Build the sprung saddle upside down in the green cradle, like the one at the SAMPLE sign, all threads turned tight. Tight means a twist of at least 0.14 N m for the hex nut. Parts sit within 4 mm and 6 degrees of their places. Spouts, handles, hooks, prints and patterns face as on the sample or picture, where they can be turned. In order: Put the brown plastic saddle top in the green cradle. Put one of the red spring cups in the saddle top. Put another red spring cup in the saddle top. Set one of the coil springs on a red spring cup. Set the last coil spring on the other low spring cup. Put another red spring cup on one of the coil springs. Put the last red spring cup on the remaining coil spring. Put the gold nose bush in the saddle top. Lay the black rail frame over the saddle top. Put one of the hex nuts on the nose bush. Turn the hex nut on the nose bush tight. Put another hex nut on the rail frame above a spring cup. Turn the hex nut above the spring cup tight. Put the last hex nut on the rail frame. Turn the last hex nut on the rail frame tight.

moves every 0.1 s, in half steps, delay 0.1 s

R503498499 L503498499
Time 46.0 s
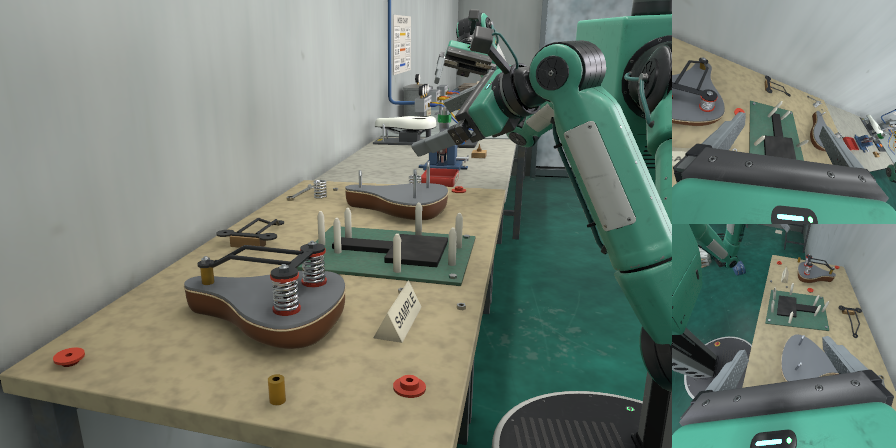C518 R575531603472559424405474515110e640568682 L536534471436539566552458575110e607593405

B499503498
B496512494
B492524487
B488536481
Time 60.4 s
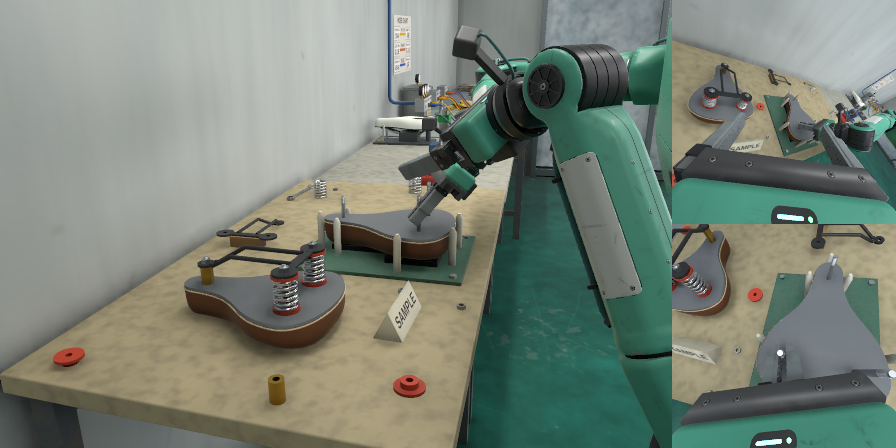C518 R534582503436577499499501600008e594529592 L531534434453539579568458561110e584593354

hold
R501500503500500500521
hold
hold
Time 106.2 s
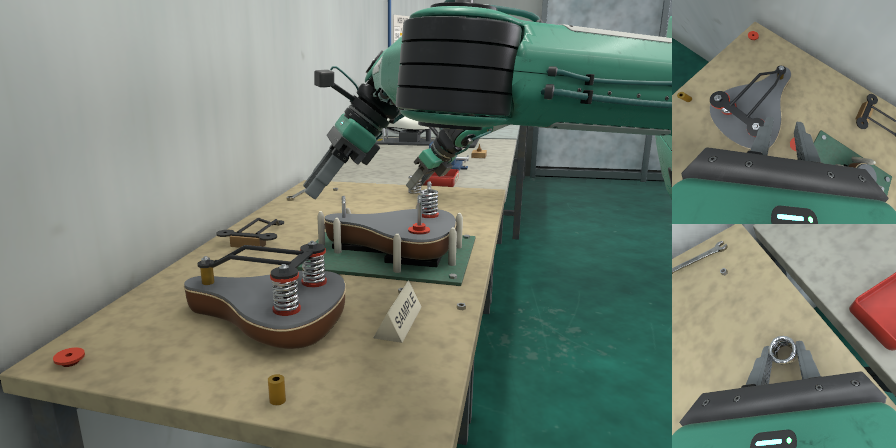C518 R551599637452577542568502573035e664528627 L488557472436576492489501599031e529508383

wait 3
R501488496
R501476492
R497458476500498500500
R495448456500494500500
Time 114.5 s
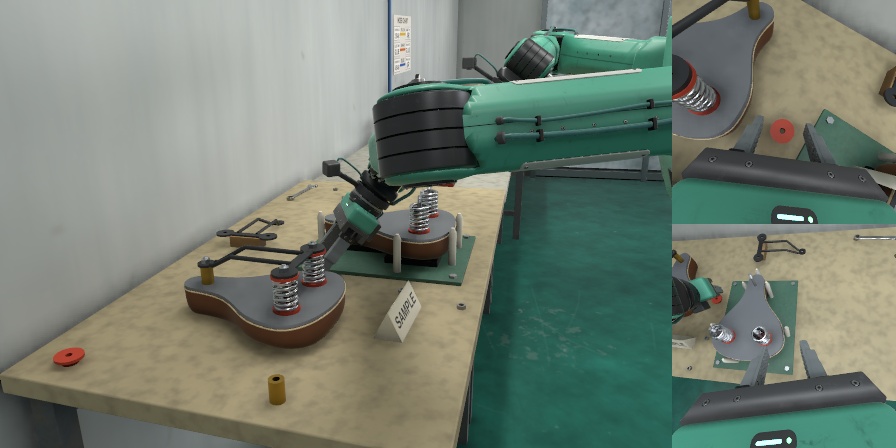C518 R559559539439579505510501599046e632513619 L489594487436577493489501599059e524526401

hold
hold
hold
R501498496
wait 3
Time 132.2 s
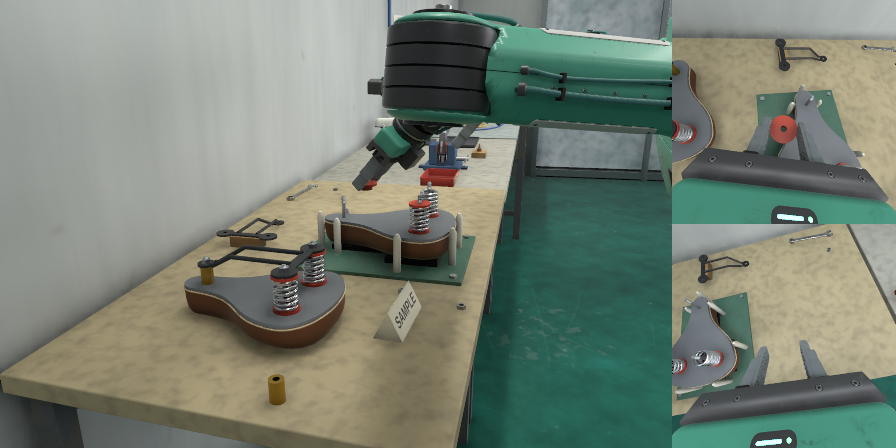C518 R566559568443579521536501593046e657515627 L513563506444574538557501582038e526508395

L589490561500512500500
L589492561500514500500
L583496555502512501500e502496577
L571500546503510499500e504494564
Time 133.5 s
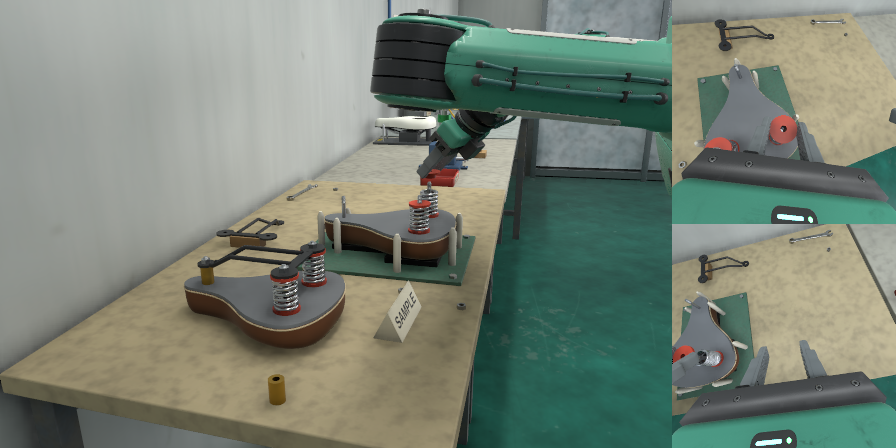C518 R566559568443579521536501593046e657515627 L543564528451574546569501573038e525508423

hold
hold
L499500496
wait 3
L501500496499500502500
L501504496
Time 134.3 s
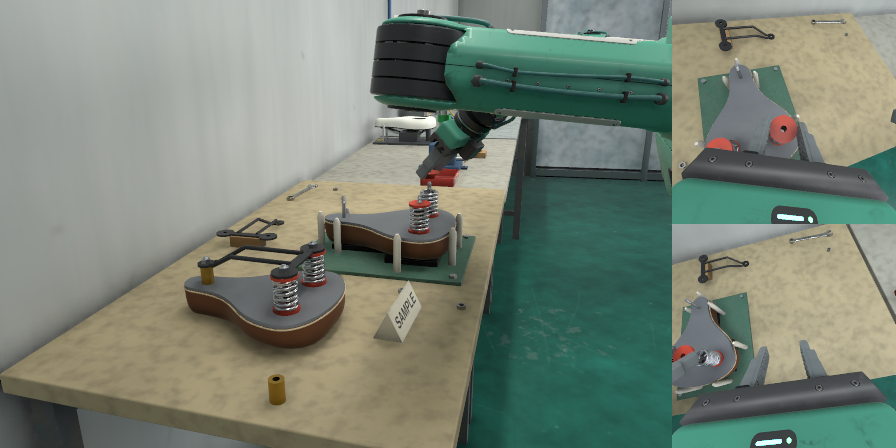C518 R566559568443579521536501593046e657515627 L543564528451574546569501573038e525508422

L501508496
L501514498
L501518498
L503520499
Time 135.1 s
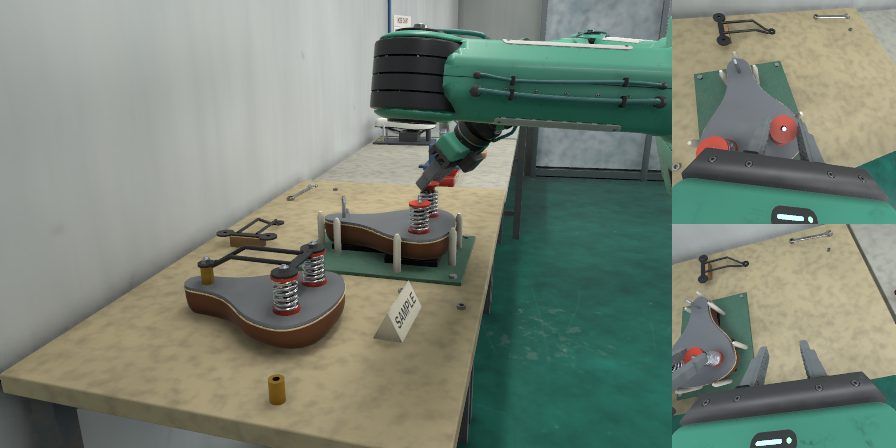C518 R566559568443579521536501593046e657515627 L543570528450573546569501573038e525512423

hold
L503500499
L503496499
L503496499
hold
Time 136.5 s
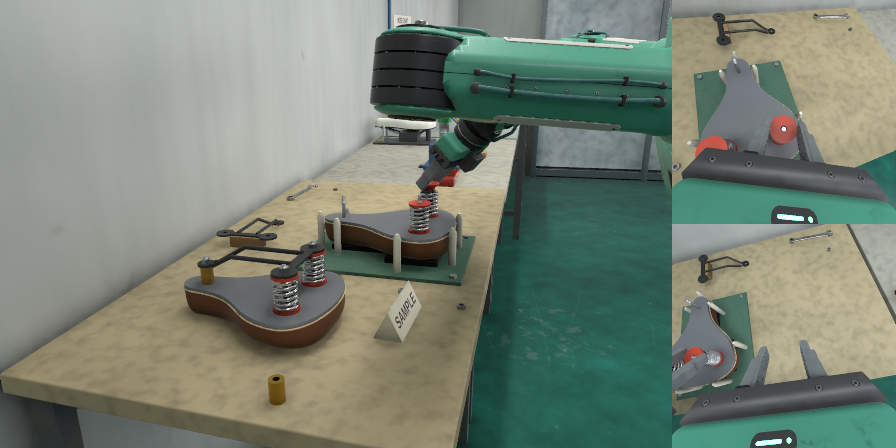C518 R566559568443579521536501593046e657516626 L543570528450574546569501573038e525511423

L501502496
hold
L501500498
hold
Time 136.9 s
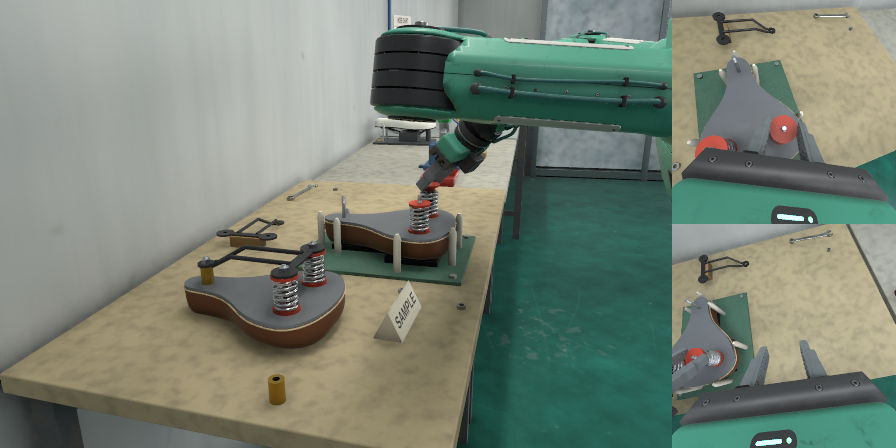C518 R566559568443579521536501593046e657516626 L543571528450574546569502573038e525512423

hold
L501502496
L501508496
L501510498
L501508498
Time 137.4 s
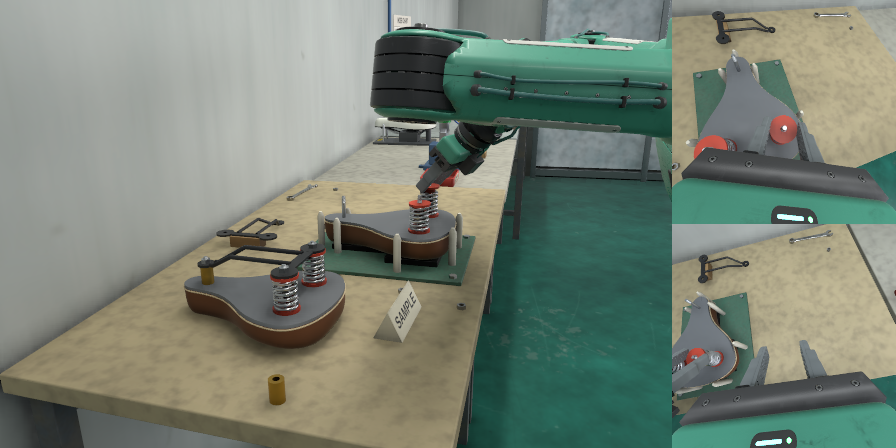C518 R566559568443579521536501593046e657516626 L543572527450574546569502573038e525513423

hold
hold
hold
L501498498502500501512
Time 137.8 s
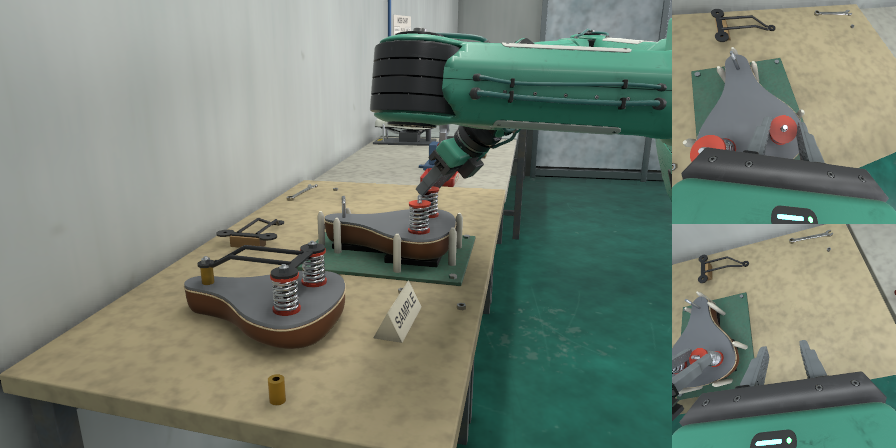C518 R566559568443579521536501593046e657516626 L543573528450574546569501573038e525513423

hold
hold
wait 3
L503488497
L501476496
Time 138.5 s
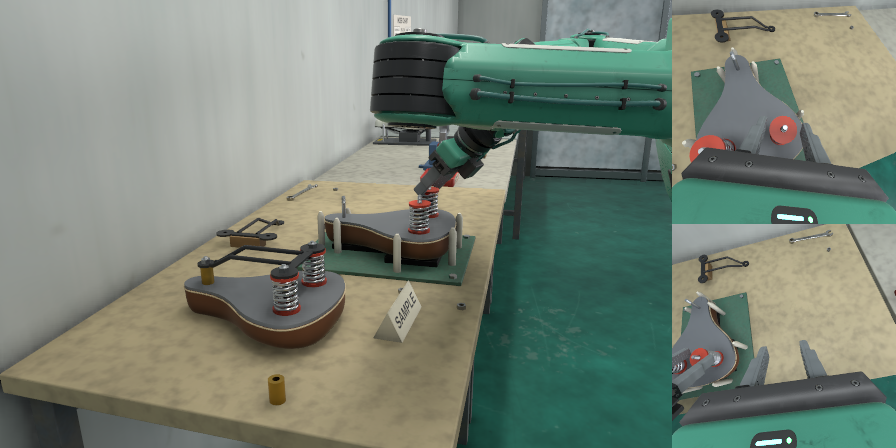C518 R566559568443579521536501593046e657516627 L543573528450573546569501573050e525513423

L496460486500498500500
L488452471500496500500
L475456448500492500500e500472449
L463466427500486500500e500476430
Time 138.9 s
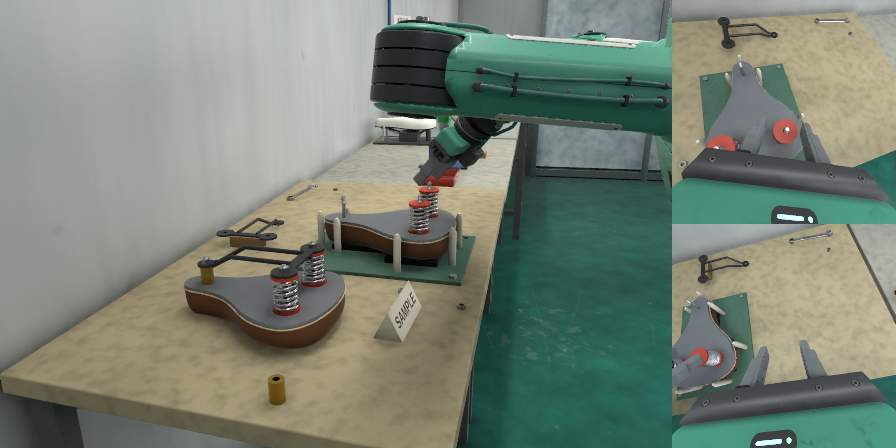C518 R566559568443579521536501593046e657515626 L541565524449573545567501574050e525508417

L455482412500482500500e500488416
L453496407499482497500e504500411
L450502403499482497500e508504404
L450504402500482500500e512508399
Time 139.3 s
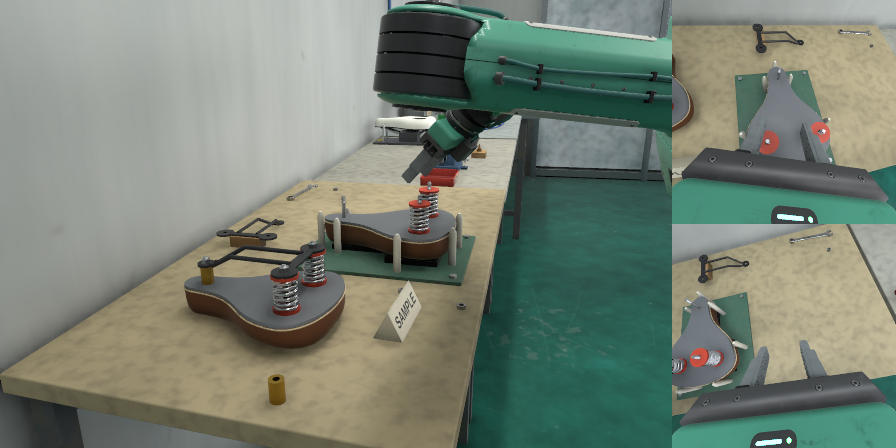C518 R566559568443579521536501593046e657515627 L532562505445574538558501582050e526506397

L451508404500482500500e517514404
L450514403498482499500e522514408
L451516404498482499500e526516409
L451516404500482500500e531516411
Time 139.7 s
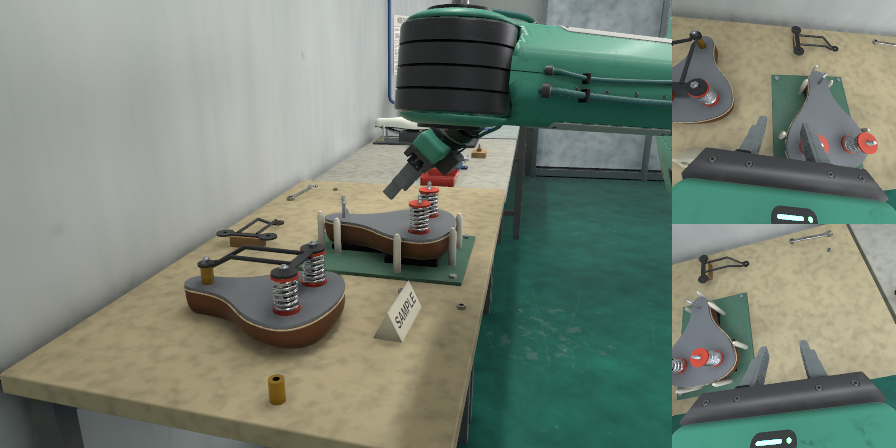C518 R566559568443579521536501593046e657515627 L521564485441574531547501588050e530509377

L452516402500480500500e535516413
L451518404500482500500e539516418
L451516404498482499500e542516423
L452516402498482499500e545516426
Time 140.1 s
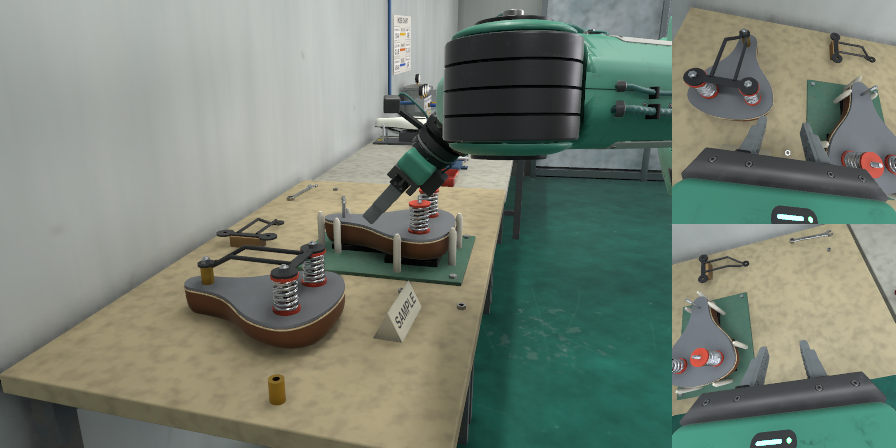C518 R566559568443579521536501593046e657516627 L511568465437575523534500594050e539513358

L453514405500482500500e546514429
L451516404500480500500e546514435
L453518405500482500500e548514444
L453516405498482499500e547514446
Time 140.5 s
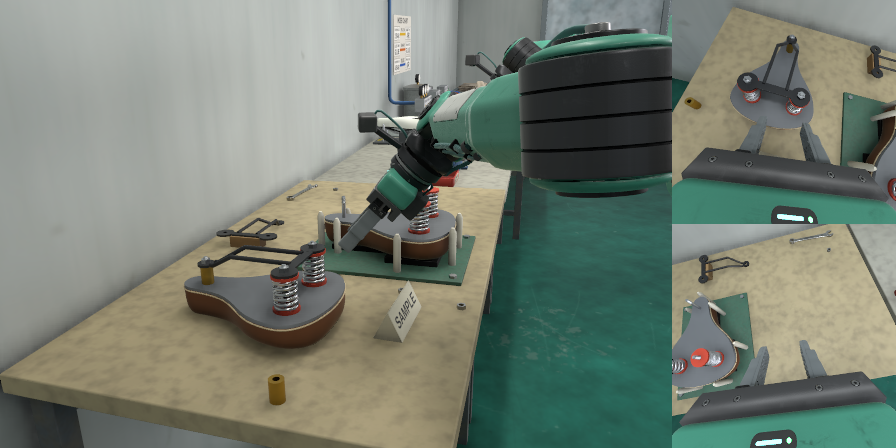C518 R566559568443579521536501593046e657516627 L500572445436575514521500598050e550516344

L451514404498482499500e546512450
L453516405500482500500e543510457
L455526405500482500500e539512464
L457532408500482500500e532514473
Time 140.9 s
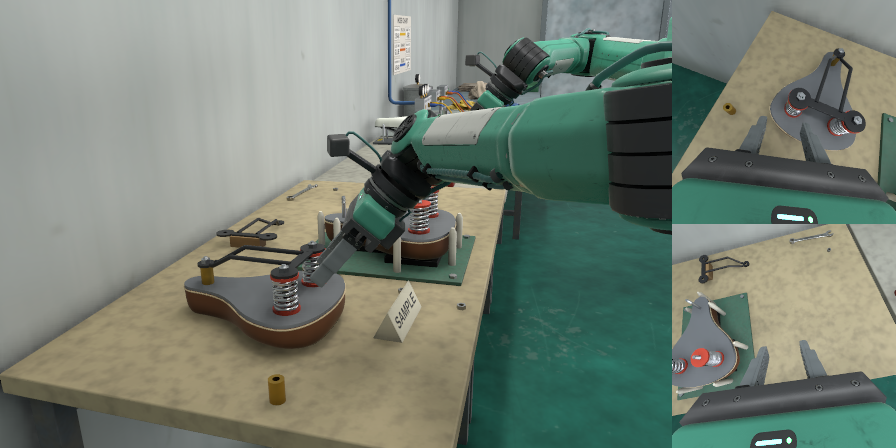C518 R566559568443579521536501593046e657515627 L491575427435576507510500599050e558518336

L458538415498482499500e526510477
L460542417498484499500
L466540430500486500500
L474538445500490500500
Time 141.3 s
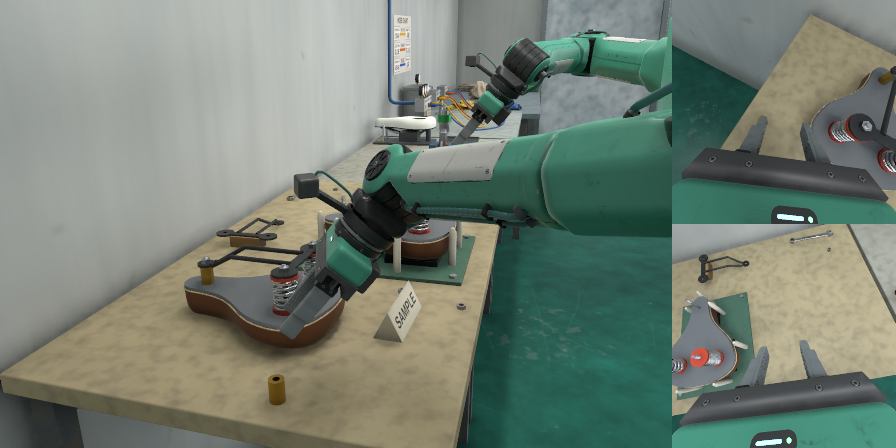C518 R566559568443579521536501593046e657515627 L481584407435576497497501600050e565521330

L488530467500494500500
L496518486
hold
hold
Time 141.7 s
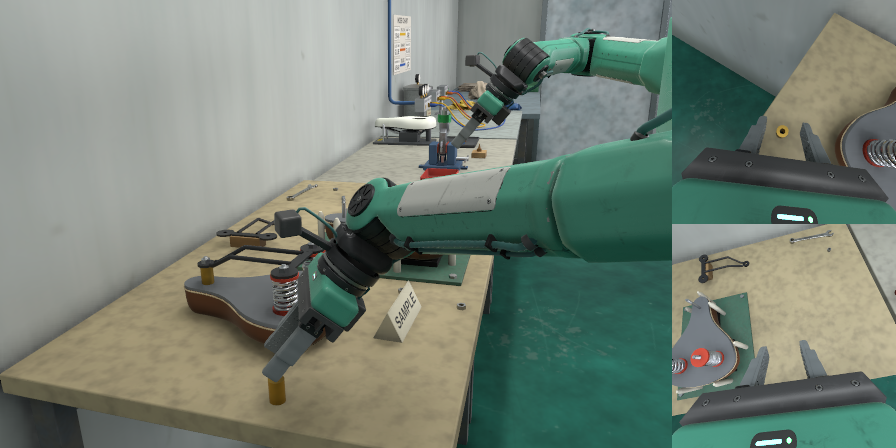C518 R566559568443579521536501593046e657515626 L478590400436576495493500600050e566522330

hold
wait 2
L503496503
L503496505
hold
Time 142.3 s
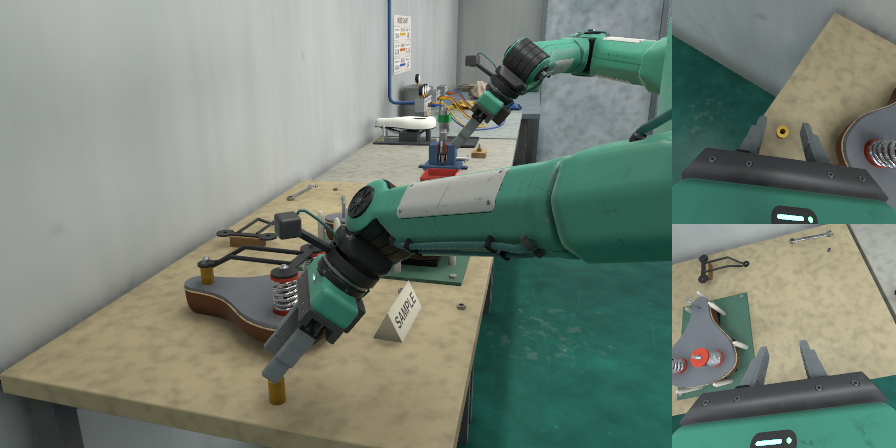C518 R566559568443579521536501593046e657515627 L478590400436576495493500600050e566522330

hold
hold
L503506499499500502490
L503514499
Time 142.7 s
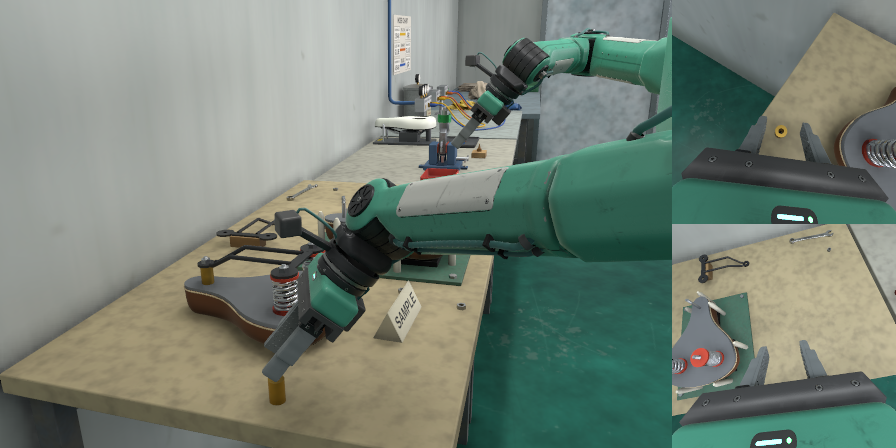C518 R566559568443579521536501593046e657515627 L478591401435576495493501600048e565522330

L501524498
L501530498500498500500
L503532499
L502526501
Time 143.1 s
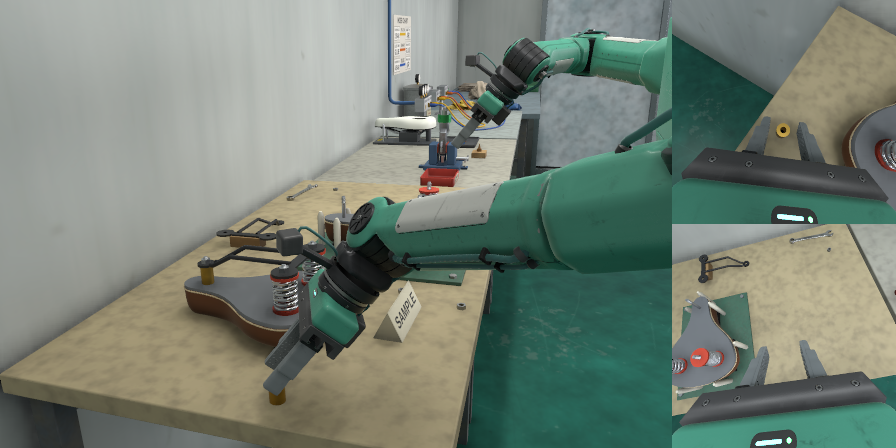C518 R566559568443579521536501593046e657515627 L478597401435576494492501600040e564523331

L502516501
L502506501
L503502499
hold
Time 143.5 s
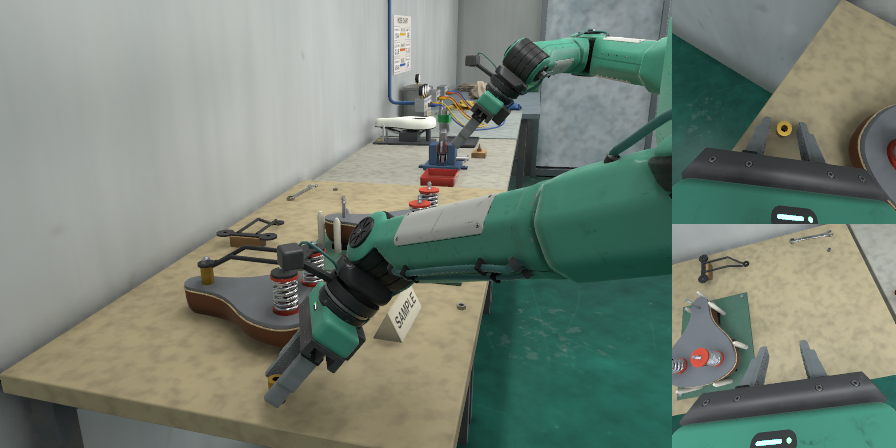C518 R566559568443579521536501593046e657515627 L478599401435576494492501600040e563524332

hold
hold
L502498501500500500460
hold
hold
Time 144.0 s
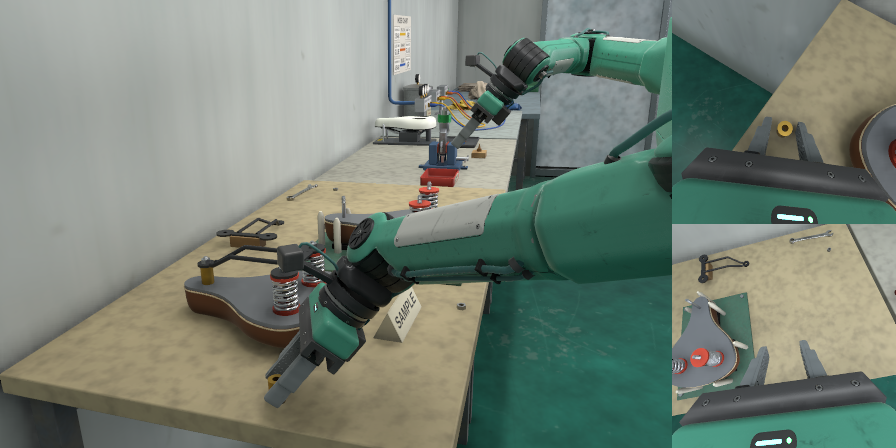C518 R566559568443579521536501593046e657515626 L478600401435576494492501600019e563524332

hold
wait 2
L503486503
L504474506
L505452518500504500500e496486501
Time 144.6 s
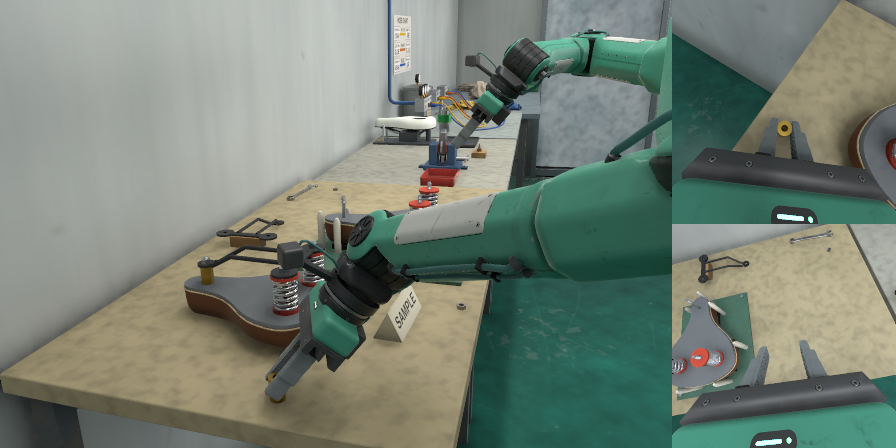C518 R566559568443579521536501593046e657515627 L478597401435576494492501600018e564523331

L508436534500506500500e492482506
L511424556500508500500e485482514
L514420572500510500500e474482521
L516420581500510500500e465482531
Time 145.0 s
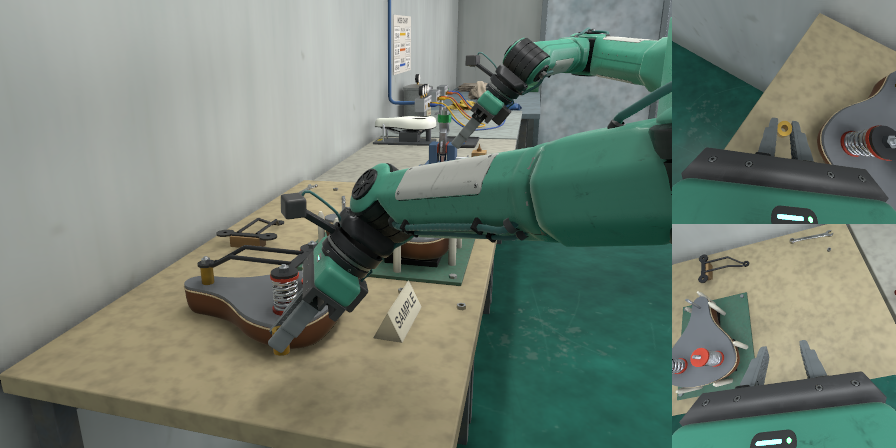C518 R566559568443579521536501593046e657515626 L480583412435576498498501600018e561520333

L516422585499512502500e461478536
L517432590499512502500e457474541
L518440594500514500500
L519456603500514500500
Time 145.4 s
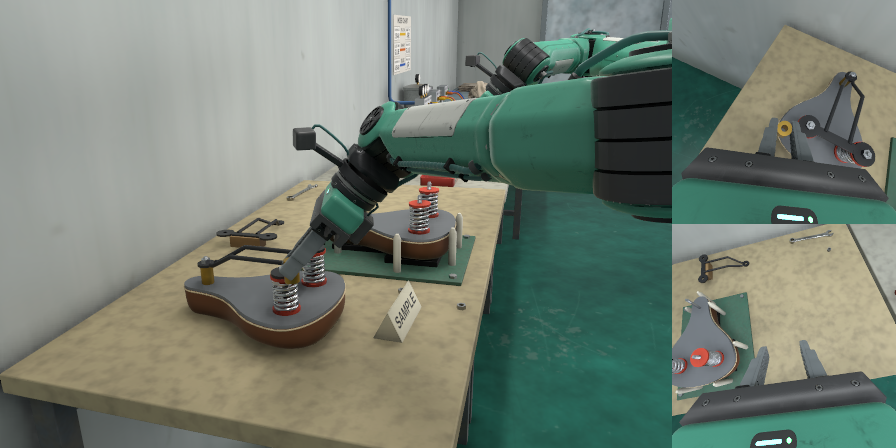C518 R566559568443579521536501593046e657516627 L483570428435576502505501600018e555516339

L521470608500516500500
L522482612500516500500
L523488611502516501500e447484579
L522492612502516501500e449482584
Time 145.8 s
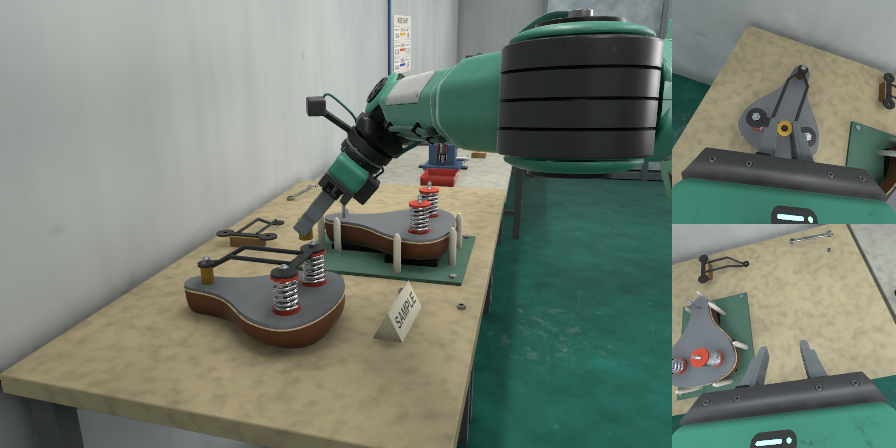C518 R566559568443579521536501593046e657516626 L487564454435576511518502598018e540511357

L522496612502516501500e452488588
L524500613500516500500e456498591
L523500611500516500500e462498591
L523500611500516500500e466498590
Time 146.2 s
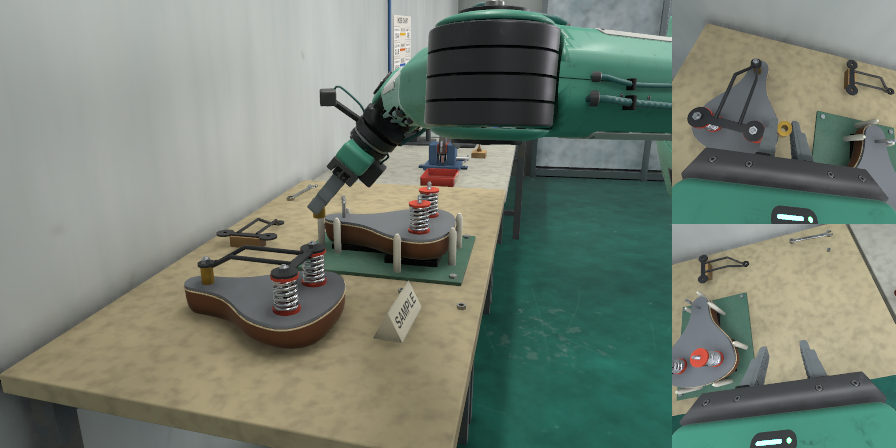C518 R566559568443579521536501593046e657515627 L491564475437576517528502596018e533509371

L522500612502518501500e472498592
L524502613502518501500e476502598
L523502611500516500500e481504597
L523500611500516500500e486504601
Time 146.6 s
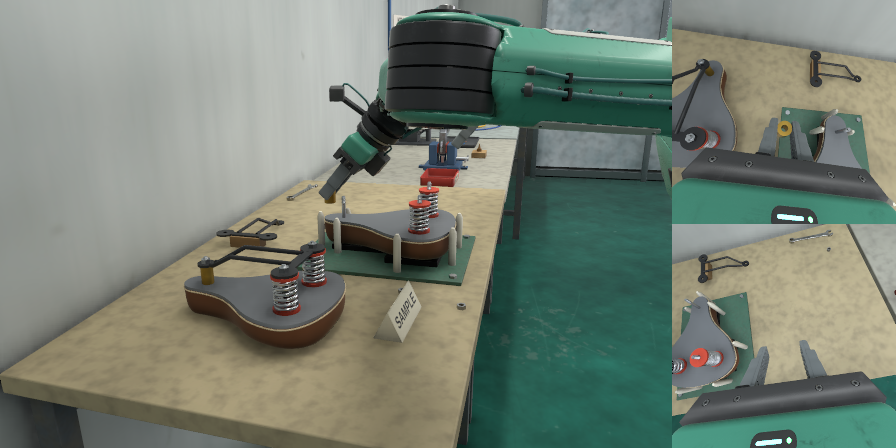C518 R566559568443579521536501593046e657515627 L495565502440576525541502591018e525509396

L523500609502516501500e492506596
L522502600502516501500e496510589
L518506586502514501500e500508578
L514512561502510501500
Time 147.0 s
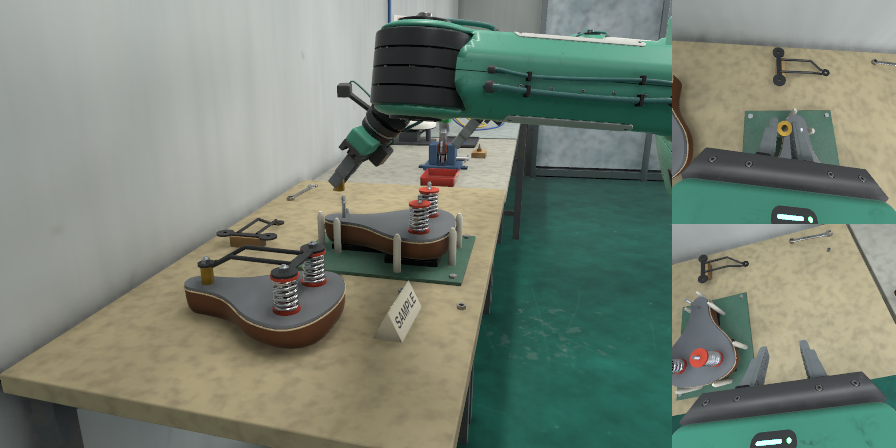C518 R566559568443579521536501593046e657515627 L499566524443576532551502586018e524510414

L510516535
L504514514500502500500
L502508501
L501504496
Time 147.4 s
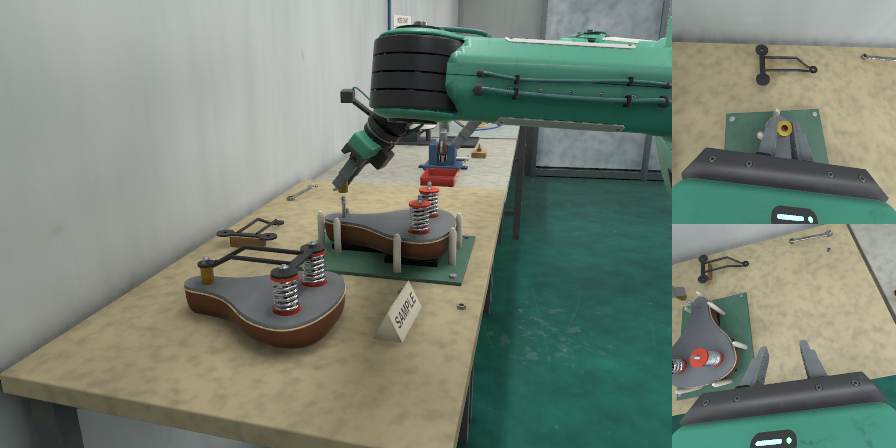C518 R566559568443579521536501593046e657515627 L500569529444576533552502585018e524512419

hold
hold
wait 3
L500498494
hold
